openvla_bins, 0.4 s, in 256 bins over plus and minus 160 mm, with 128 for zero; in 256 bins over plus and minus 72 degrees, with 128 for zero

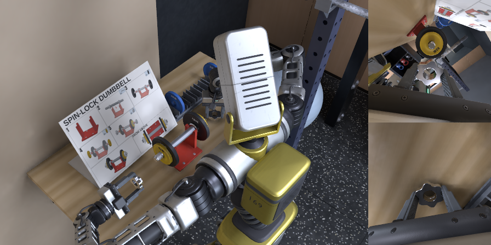R 128 -33 1648, 0 67 75, -100 -2 1, 51. L -162 201 1313, 67 -55 49, -41 -83 -37, 51. Base. Camera 1228, 0 -67 -75

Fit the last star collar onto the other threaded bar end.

126 119 103 106 106 136 95 154 94 177 128 128 128 94 128 128 128
